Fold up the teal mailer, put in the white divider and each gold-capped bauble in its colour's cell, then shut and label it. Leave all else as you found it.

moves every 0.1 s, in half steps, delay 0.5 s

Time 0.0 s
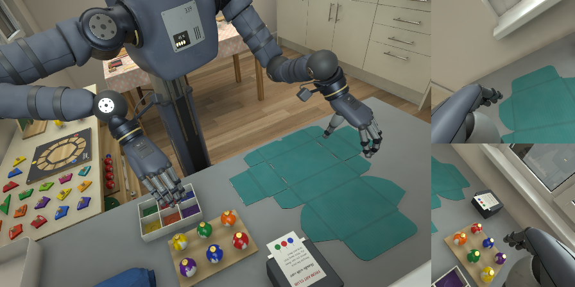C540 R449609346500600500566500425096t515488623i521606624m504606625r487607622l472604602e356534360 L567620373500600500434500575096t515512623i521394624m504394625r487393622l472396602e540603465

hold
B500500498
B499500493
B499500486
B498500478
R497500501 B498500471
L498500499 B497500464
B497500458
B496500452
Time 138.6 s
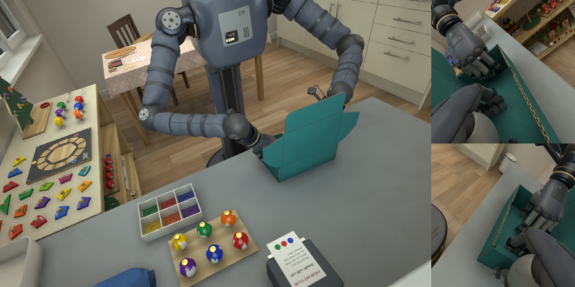C540 R515654402492600505595506532003t517539623i522556624m504558624r488559621l473559609e425607420 L551657409499600499592502540051t514486625i522420625m504421625r487420621l472418609e611603486

Rt500498500i500502500m500503500r500503500l500503500 Lt501498500
R500482500t500497500i500503500m500504500r500504500l500504500 L500478500t501497500
R500452500t499489501i500509501m500509501r500509500l501509500 L500446500t501497500
R498424499t499483501i500517500m500515501r500514501l499516500 L500416500t500498500
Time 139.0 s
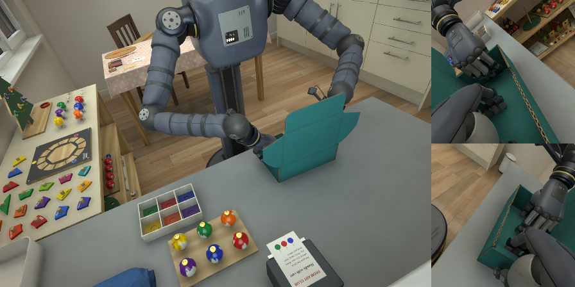C540 R515654402492600505595506531005t517538623i522558624m504558624r488559621l473559609e425607420 L551657409499600499592502540053t514489624i522420625m504421625r487420621l472418609e611603486

R494412501500504500500i499513500m500511501l499514500 L503404502500498500500
R470414494498518496500t499491500i499507500 L528414519499490502500
R434430487497538491500m500502500r500502500 L568438546498478503500
R409446485495550487500r500501500 L598460569496466507500
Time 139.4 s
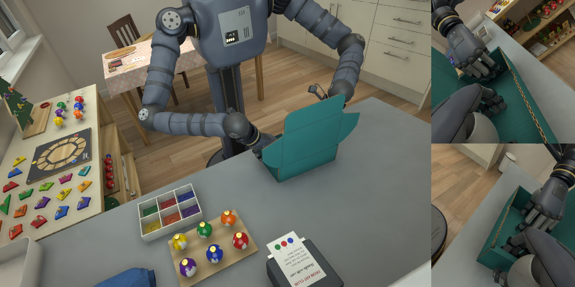C540 R515650402492600504595506531016t516532623i522563625m504564624r488565621l474565609e424606419 L551651409498600499592502540051t515487624i522420625m504421625r487420621l472418609e613601485

R401454486495556487500 L612474578494462508500
R410462487495550487500 L617482581494462508500e553436647
R427472487495542489500 L619484578496460507500
R455484489497526493500 L617482577496460507500
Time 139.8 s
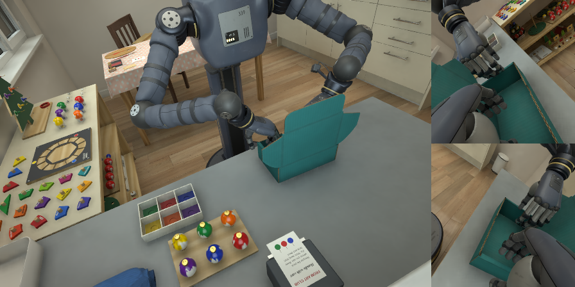C540 R508633400496600504598504517043t515518624i521576625m504575625r488576622l473578609e415600419 L558634413497600498588503547050t515486624i522420625m504421625r487420621l472418609e620594491

R482494495 L613484576496462507500
R496498499500502500500 L604486568494466506500
L586488555495472504500
R500502500 L556492535498482503500
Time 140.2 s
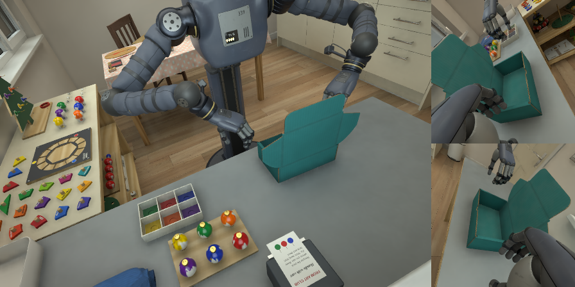C540 R490624397506600499598494481044t515517624i521576625m504576625r488577622l473578609e391589431 L582629429493599492571511570050t515486624i522420625m504421625r487420621l472418609e632582522

L523496516
R501502498 L506500502
hold
hold
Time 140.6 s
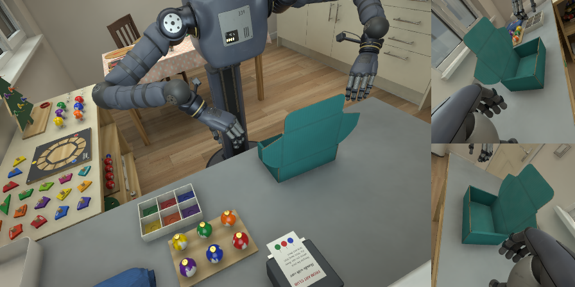C540 R488623396507600498597493476044t515517624i521576625m504576625r488577622l473578609e388586433 L604625443492599485550517585050t515486624i522420625m504421625r487420621l472418609e633559544

hold
L499500502
R498498503 L499498502
R497498505
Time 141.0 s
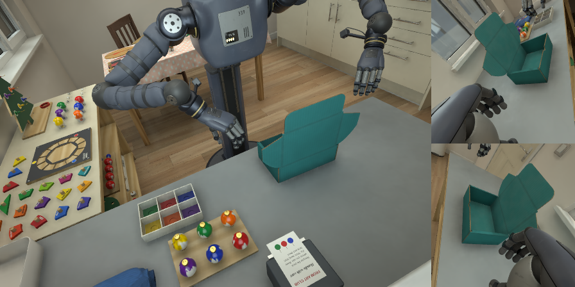C540 R488623396507600498597493476044t515517624i521576625m504576625r488577622l473578609e388587433 L607625445491598485548517586050t515486624i522420625m504421625r487420621l472418609e632556546

hold
L499500502
hold
hold
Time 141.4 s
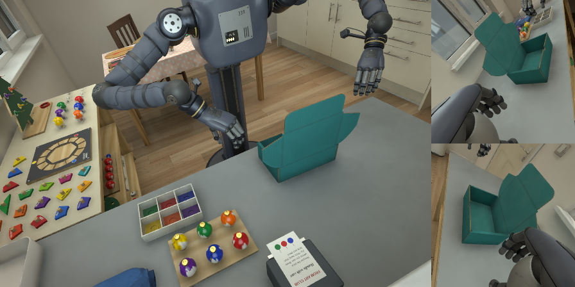C540 R488623396507600498597493476044t515517624i521576625m504576625r488577622l473578609e388587433 L607625445491598485548517586050t515486624i522420625m504421625r487420621l472418609e632555546

Rt500499501i500502501
Rt500492502i501510502m500506501r500494498l500498500
Rt500482502i501518502m501516502r501477486l503482496
Rt500476499i502524499m502524501r502467466l506464479
Rt500480497i502517497m502523499r502474454l506466462
Ri501510497r501488465l502483460
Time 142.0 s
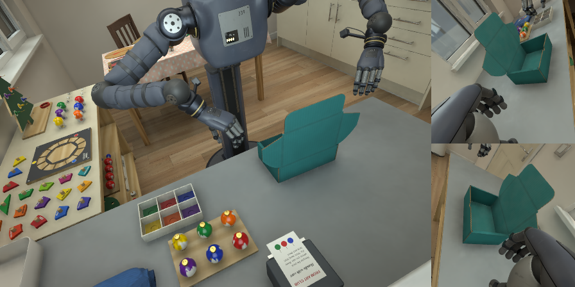C540 R487623397507600498597493476044t515517624i521576625m504576625r488577622l473578609e388586433 L607625446491598485548517586050t515486624i522420625m504421625r487420621l472418609e632555546

Rr501498484l501497474
Rl500500488
Rr500500498l500500496
Rr500500496
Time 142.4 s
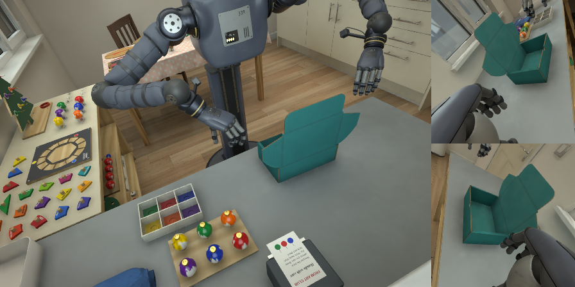C540 R487623397507600498597493476087t515496625i523599626m505597627r489545595l478548595e388586433 L607625446491598485548517586050t515486624i522420625m504421625r487420621l472418609e632555546

Rr500501497
Rr500500498
Rr500500499
hold
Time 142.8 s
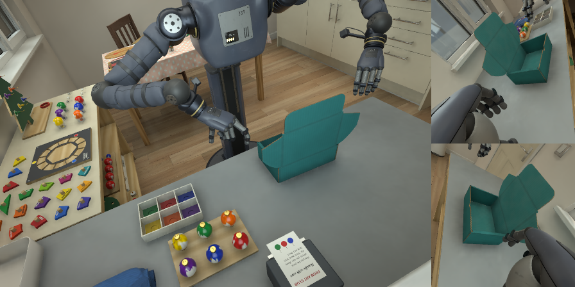C540 R487623397507600498597493476096t515488623i523606624m506606625r490540570l479539561e388586433 L607625446491598485548517586050t515486624i522420625m504421625r487420621l472418609e632555546

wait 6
R491500492502508501500t500506501i500496501m500497500
R482500483502518501500t500515501i500485501m500489500
R475500476501524503500t500515501i500485501m500488500
R473498472501528503500t500512500i500488500m500488500
R467500466501534503500t500513500i500488500m500488500
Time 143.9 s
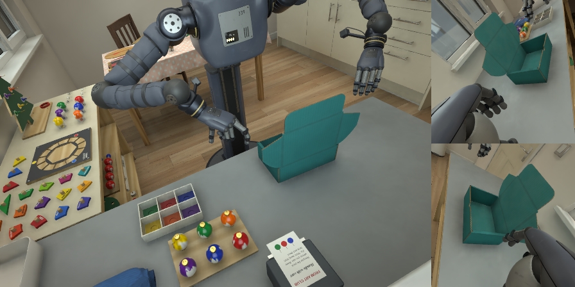C540 R487623397507600498597493476096t515488623i523606624m506606625r490540566l479539560e388586433 L606625446491598485548517586050t515486624i522420625m504421625r487420621l472418609e632555546

R462502463501538503500t500514500i500488500m500488500
R459500460501540503500t500514500i500488500m500488500
R459500460502542501500t500510500i500488500m500488500
R458502459502542501500t500507500i500495500m500488500
